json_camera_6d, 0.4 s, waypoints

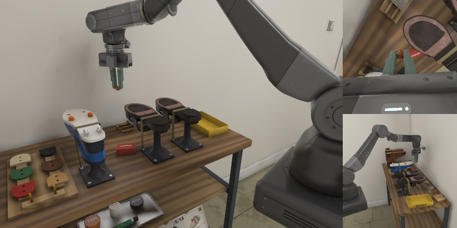R -203 -109 874, -1 93 38, 97 9 -20, 14. Base. Camera 452, 1 -93 -37
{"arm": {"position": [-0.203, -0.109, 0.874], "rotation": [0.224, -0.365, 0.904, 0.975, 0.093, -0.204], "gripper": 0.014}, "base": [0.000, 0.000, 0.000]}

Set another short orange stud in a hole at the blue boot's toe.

{"arm": {"position": [-0.290, -0.074, 0.796], "rotation": [-0.097, -0.370, 0.924, 0.995, -0.030, 0.092], "gripper": 0.008}, "base": [0.000, 0.000, 0.000]}
